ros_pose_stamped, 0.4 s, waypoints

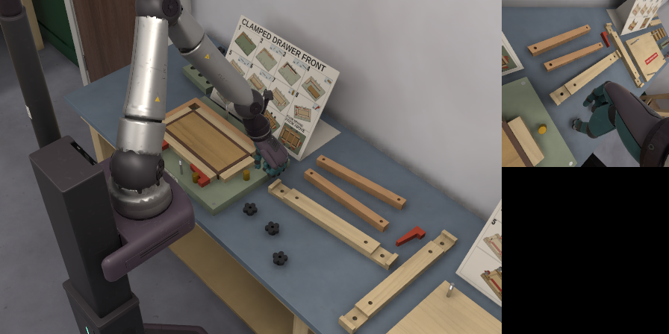R 442 -14 139, -14 27 -95, 43 -85 -31, 19, tips 15 23 125, 15 71 125, 6 43 74, -10 40 66, -22 39 60. Base. Camera -438 -948 1440, 47 53 -71, 75 -66 0
pose: {position: {x: 0.4418, y: -0.0136, z: 0.1386}, orientation: {x: -0.961, y: -0.228, z: 0.035, w: 0.151}}
gripper: {position: 0.0194}
thumb: {thumb_x: 0.0149, thumb_y: 0.0229, thumb_z: 0.1246}
index: {index_x: 0.0152, index_y: 0.0712, index_z: 0.1253}
middle: {middle_x: 0.0063, middle_y: 0.0434, middle_z: 0.0739}
ring: {ring_x: -0.0100, ring_y: 0.0403, ring_z: 0.0664}
little: {little_x: -0.0216, little_y: 0.0392, little_z: 0.0599}
base: {forward: 0.0000, left: 0.0000, turn_left: 0.000}

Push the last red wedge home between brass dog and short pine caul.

pose: {position: {x: 0.5265, y: -0.1490, z: 0.1238}, orientation: {x: -0.890, y: -0.445, z: 0.042, w: 0.087}}
gripper: {position: 0.0198}
thumb: {thumb_x: 0.0148, thumb_y: 0.0227, thumb_z: 0.1246}
index: {index_x: 0.0149, index_y: 0.0718, index_z: 0.1254}
middle: {middle_x: 0.0062, middle_y: 0.0435, middle_z: 0.0733}
ring: {ring_x: -0.0100, ring_y: 0.0403, ring_z: 0.0665}
little: {little_x: -0.0214, little_y: 0.0392, little_z: 0.0600}
base: {forward: -0.0001, left: 0.0002, turn_left: 0.000}
